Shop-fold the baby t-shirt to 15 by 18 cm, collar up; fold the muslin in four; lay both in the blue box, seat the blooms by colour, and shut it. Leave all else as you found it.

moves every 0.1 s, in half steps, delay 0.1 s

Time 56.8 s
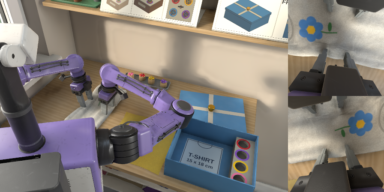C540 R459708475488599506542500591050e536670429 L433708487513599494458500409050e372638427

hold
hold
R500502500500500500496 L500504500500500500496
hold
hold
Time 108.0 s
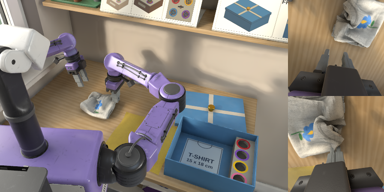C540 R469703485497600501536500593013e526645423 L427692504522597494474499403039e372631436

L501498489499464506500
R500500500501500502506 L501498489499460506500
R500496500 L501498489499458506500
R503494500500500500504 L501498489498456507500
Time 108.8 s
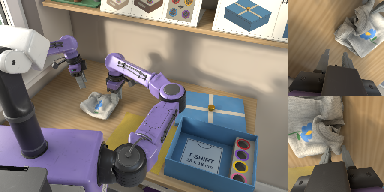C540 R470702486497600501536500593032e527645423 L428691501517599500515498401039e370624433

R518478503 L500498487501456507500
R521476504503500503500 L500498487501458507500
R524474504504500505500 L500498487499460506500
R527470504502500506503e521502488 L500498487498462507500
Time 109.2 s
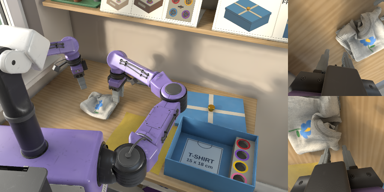C540 R472699487496600501536500593036e529643421 L428691499513599504538499407039e372619431

R529470504502500506500e521502488 L500496490499464506500
R529472504502500506500e523498484 L500498490499468506500
R528474503502500506500e520496486 L501498492498472504500
R523476502 L499500493500476503500
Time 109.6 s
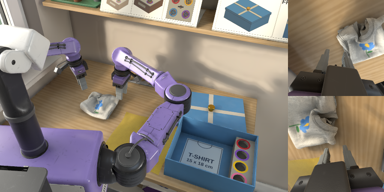C540 R476695487493600503536500593039e532643419 L428691498509599505554500416039e374617430

R517480502501500504500 L501500494500482503500
R513486503 L500500497500488503500
R508492501
hold
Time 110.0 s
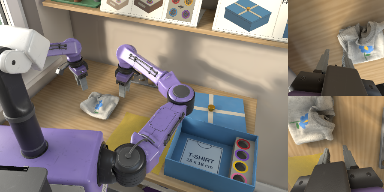C540 R479692488491600504536500593039e534643418 L428691497507600506562500421039e375616429

hold
hold
R503498497 L503500497500498500503
R509498498500500500503 L506500495500496500505
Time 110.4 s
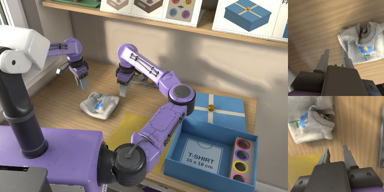C540 R479692488490599504537500593039e534643418 L428691497506600505562500422040e375616429

R515496496501500502500 L512500493498492501500
R523496494 L520500489498488501503
R529494492 L526500487497484503500
R534492491501500502500 L530502483497482503503
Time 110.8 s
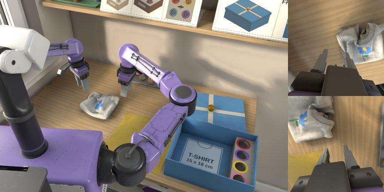C540 R481691487490599504537500593042e535643417 L429691496506600505565500424047e376616429

R537492488501500504500 L536502481495478504500
R538492490501500504503 L539504479495476504504
R535492489 L544504478495476504500
R534492491 L545504476495474504503
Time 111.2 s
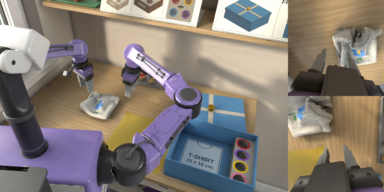C540 R486690486489599504537500593044e539643414 L434691494504600504572500431054e381616428

R528494493501500502500 L544504478495474504500
R521494494 L541506477495476504500
L539506479497478503500
R506498498 L536506481497480503503
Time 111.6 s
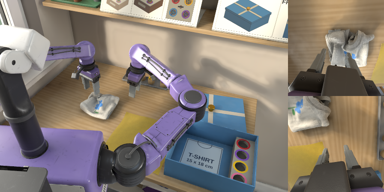C540 R491689484487599505536500593045e542643411 L441692490501600502581500441057e387617427

L532506482498482501500
L526506487498486501500
L520510489498490501500
L517512492500492500500
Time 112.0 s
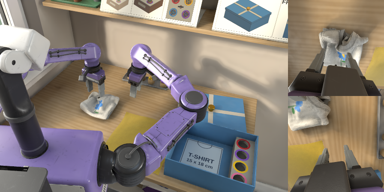C540 R492689484487599505536500593045e543643410 L446693487500600501586500449060e392618426

L514518491500494500500
L512522493500494500500
L511528494
L508532494500496500500
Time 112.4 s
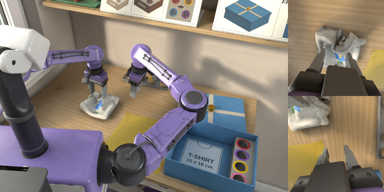C540 R492689484487599505536500593045e543643410 L448695486500600500588500452060e394619426

L507534497500496500500
L506534495
L506532495500496500500
L505528496
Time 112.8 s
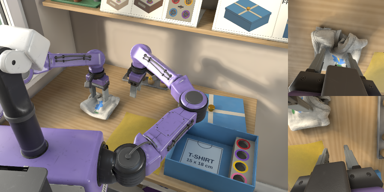C540 R492689484487599505536500593045e543643410 L449700485500600500589500454060e395621426

L506522498
L504516499
L503510500
hold
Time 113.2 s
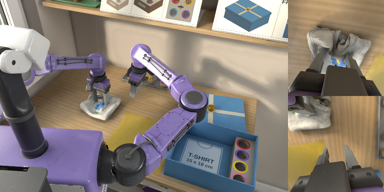C540 R492689484487599505536500593045e543643410 L450704485500600500590500455060e396622427

hold
hold
L499500498500500500494
hold
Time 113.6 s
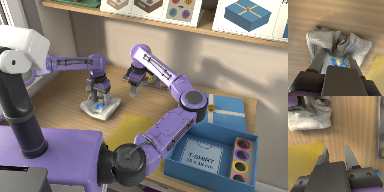C540 R492689484487599505536500593045e543643410 L450704485500600500590500455055e396622427

hold
L500500500
L500500500500500500494
hold
hold
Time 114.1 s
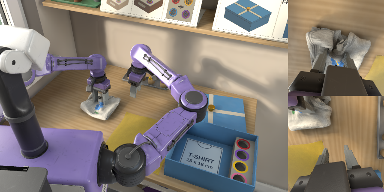C540 R492689484487599505536500593045e543643410 L450704485500600500590500455048e396622427

L500500500500500500494
hold
hold
hold
L500500500500500500494
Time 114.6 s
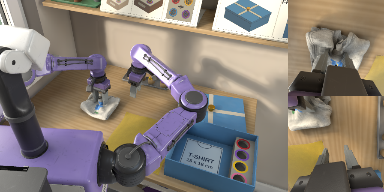C540 R492689484487599505536500593045e543643410 L450704485500600500590500455042e396622427

hold
hold
hold
L500500500500500500494
hold
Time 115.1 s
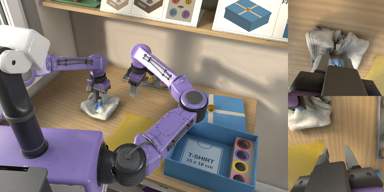C540 R492689484487599505536500593045e543643410 L450704485500600500590500455030e396622427

hold
hold
L499500498500500500494
hold
hold
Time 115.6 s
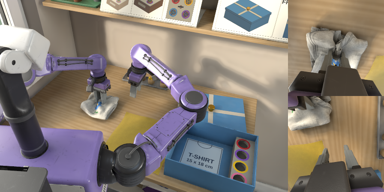C540 R492689484487599505536500593045e543643410 L450704485500600500590500455024e396622427

hold
L500500500500500500493
hold
L500500500500500500494
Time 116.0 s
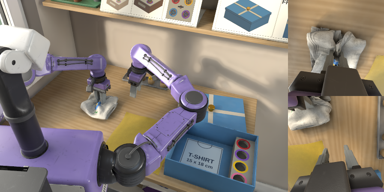C540 R492689484487599505536500593045e543643410 L450704485500600500590500455017e396622427

hold
L498500501500500500494
L498500501500500500494
hold
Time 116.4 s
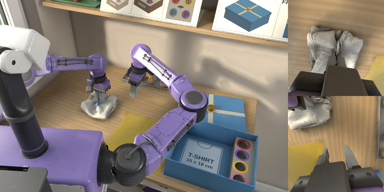C540 R492689484487599505536500593045e543643410 L450704485500600500590500456007e396622427

L500500500
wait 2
L499498498
L499494498
L496490495e488492502
Re500508503 L497484493
L495478491
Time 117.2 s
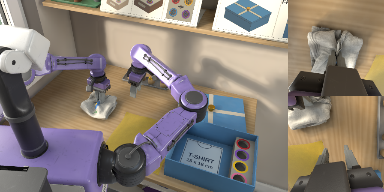C540 R492689484487599505536500593045e543643410 L450704485500600500590500456007e396622427

L496472488
L494468487
L493464485
L492464483
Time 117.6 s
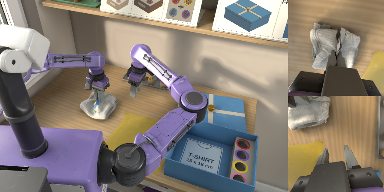C540 R492689484487599505536500593045e543644410 L449699483500600500590500455007e394618425

L492462483
L492462483
L492462483
L492464483
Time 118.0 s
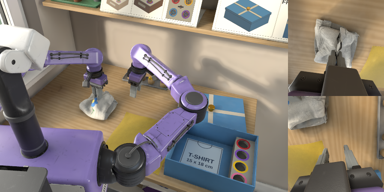C540 R492689484487599505536500593045e543644410 L448693480500600500590500456007e392613423

L493466485
L493470488
L494474489
L495480491
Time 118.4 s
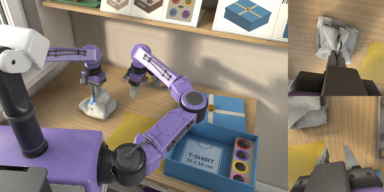C540 R492689484487599505536500593045e543644410 L447689478500600500590500456007e390610421

L497484493
hold
hold
hold
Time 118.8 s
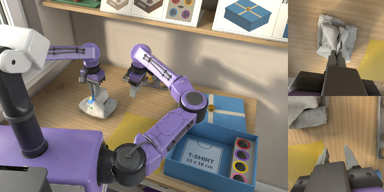C540 R492689484487599505536500593045e543644410 L447687478500600500590500456007e390609420

hold
L499498498
L497498493
L494498487
L491496479
L489494470
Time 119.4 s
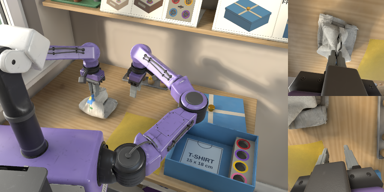C540 R492689484487599505536500593045e543644410 L446687477500600500590500456007e389608420

L487494464
L483492457
L481492454
L479492452
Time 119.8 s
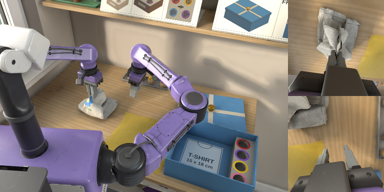C540 R492689484487599505536500593045e543644410 L444686472500600500590500455007e387604417

L478492451
L480494450
L481494451
L481496454
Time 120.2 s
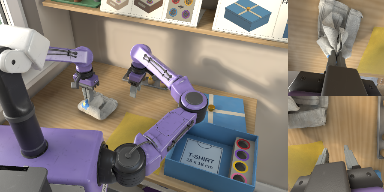C540 R492689484487599505536500593045e543644410 L441685464500600500590500456007e382598412

L482500455
L482506458502500499500e472482479
L482510458503500497500e474482477
L480518457505498496500
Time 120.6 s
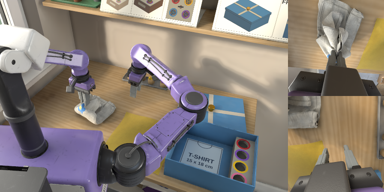C540 R492689484487599505536500593045e543644410 L438685458500600501590500456007e379595408

L482522455506498495500
L481530454507498497500
L481534454509498495500
L480538457509498495500
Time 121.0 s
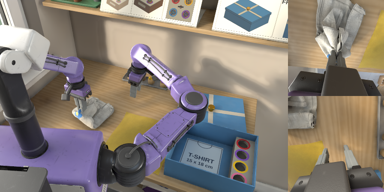C540 R492689484487599505536500593045e543644410 L435688451502600504590500456007e376591404

L480538457511498494500
L482538458511498494500
L483538460512498496500
L484536464510498497500
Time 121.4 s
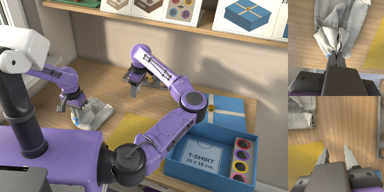C540 R492689484487599505536500593045e543644410 L433694445505599510590500457007e376589399

L486534467509498495500
L489528473507498497500
L490524478
L492518481503500497500
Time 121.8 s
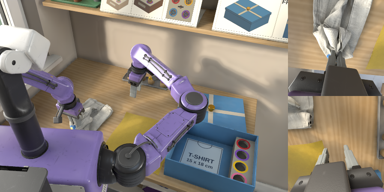C540 R492689484487599505536500593045e543644410 L431699440507599515591500458007e378587395

L494512487502500499514
L496508488
L497506493500500500509
L498502491
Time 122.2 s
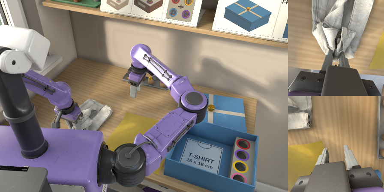C540 R492689484487599505536500593045e543644410 L430701438507598516591500459028e378587394

L497500490500500500505
L496494485
L493490482500500500503
L494484479e479492486
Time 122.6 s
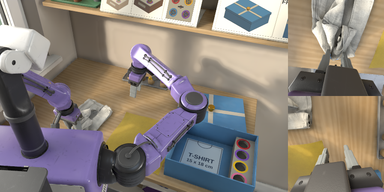C540 R492689484487599505536500593045e543644410 L429701437507598516591500458033e378587393

L492480478e470492488
L492476478e464492491
L491474479500500500505e461494490
L489472486e460496492
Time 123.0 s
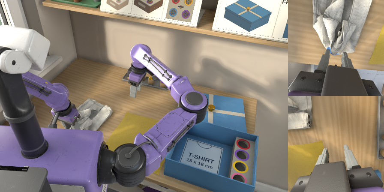C540 R492689484487599505536500593045e543644410 L428698433507598516591500458041e373585391

L487470490e453498497
L483464498497504500500e439504508
L478458505494510502503e425510522
L472454513493518503500e412520535
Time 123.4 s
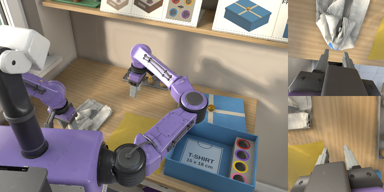C540 R492689484487599505536500593045e543644410 L426693432507599516591500458044e365585391

L470452520491524505500e409530543
L472458525492528506500e415538548
L477466529494530505500e428542551
L484478534495532504500e447540548
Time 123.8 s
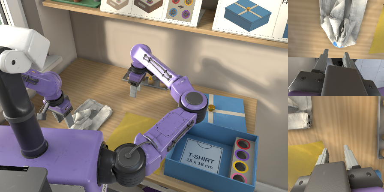C540 R492689484487599505536500593045e543644410 L422686434507599511585500447044e352590398

L491488536497534503500e463534543
L496496542498536501500e476532543
L498500548500540500500
L500502554502542499500
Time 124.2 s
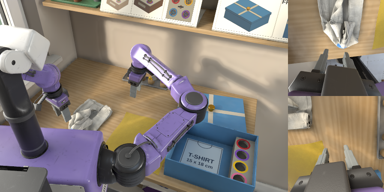C540 R492689484487599505536500593045e543644410 L421684440507599507574500433044e347595404

L501502561502546499500
L502502566502550499500
L501502568500552500500
L500504572500554500500
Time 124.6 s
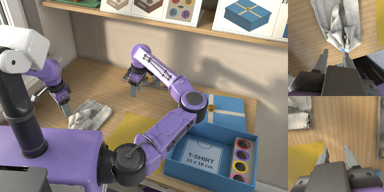C540 R492689484487599505536500593045e543644410 L421685448509599506559500419044e346599409

L501504574502554499500
L501504577500554497500
L501504577500554497500
L501504577500554497500
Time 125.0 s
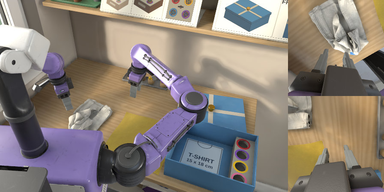C540 R492689484487599505536500593045e543644410 L421685460511599503531499405044e345608418

L501506577502552499500
L501506574502552499500
L501504571502550499500
L501504568502546499500
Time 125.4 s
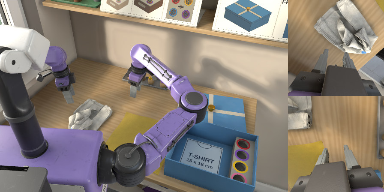C540 R492689484487599505536500593045e543644410 L421686471512599499505499400044e348615425

L502504563503544497500
L501504558502540499500
L500502551502536499500
L501502546500530497500
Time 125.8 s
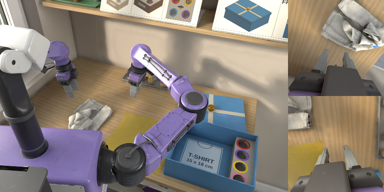C540 R492689484487599505536500593045e543644410 L422686481513599497482499402044e351620429

L502502537500524497500
L501502527502518499500
L499502518502514499500
L499500511
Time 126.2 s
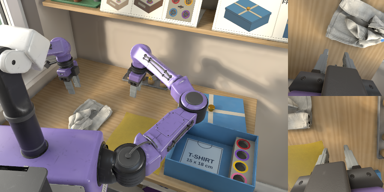C540 R492689484487599505536500593045e543644410 L422687486513599495470500405044e354622431

hold
hold
hold
hold
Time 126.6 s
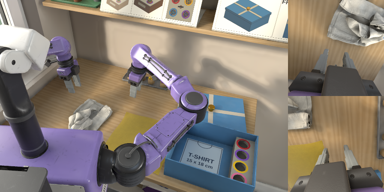C540 R492689484487599505536500593045e543644410 L422687487513599495467500406044e354623432

R497500500 L502502499
R493502498 L503502500
R483504495 L504506499
R477506493 L507508499
R468508490 L507512499
R461508487501500502500 L510514500499502498500e502514506
